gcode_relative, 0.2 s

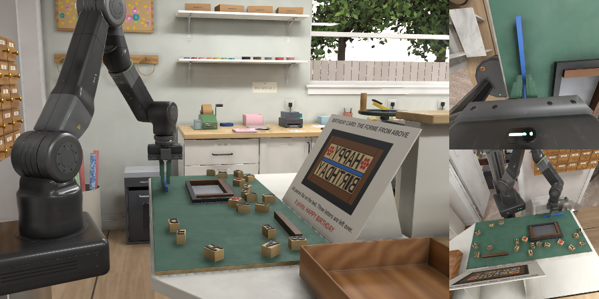R 435 232 35, 0 0 -100, 96 -29 0, 7. Camera -27 -1054 355, 46 87 -16, 88 -47 0

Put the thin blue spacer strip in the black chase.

G91 G1 X0.7 Y-0.5 Z21.3 A0.0 B0.0 C0.0 S0.1
